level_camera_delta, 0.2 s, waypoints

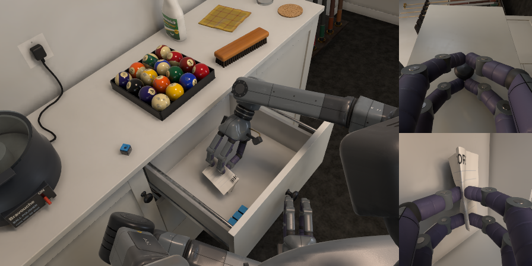R -22 878 621, -46 75 -48, -54 -66 -52, 0, tips 21 -11 174, 22 7 172, -22 10 172, -22 -8 172. L 191 870 469, 14 0 99, 0 100 0, 0, tips 22 8 175, 22 -9 176, -22 -10 176, -22 7 176. Camera 952, -7 75 66, 100 10 0

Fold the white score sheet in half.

R500501499500495502500t501523487i500469482m500470483r500530483 L509498503500503500500t500497499i500503499m500507497r500494498
